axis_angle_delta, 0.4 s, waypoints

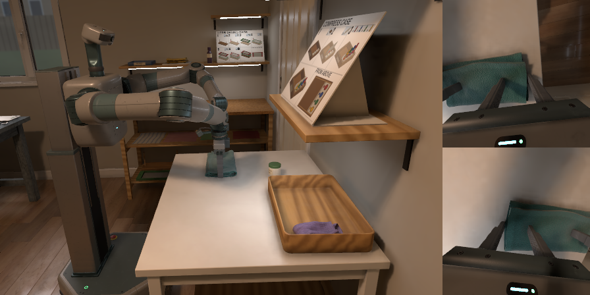R 587 -105 19, 0 12 -99, 1 99 12, 64. L 587 113 18, 0 -12 -99, 0 99 -12, 64. Base. Camera 613 -1418 594, -1 94 -33, 100 0 -3

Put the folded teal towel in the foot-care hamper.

right position: -0.1 0.2 -0.4; rotation: 0.99 0.12 0.01 1.9; gripper: 4.8
left position: 0.0 -0.2 -0.3; rotation: -1.00 -0.10 0.03 1.3; gripper: 5.2
base: 0.0 0.0 0.0
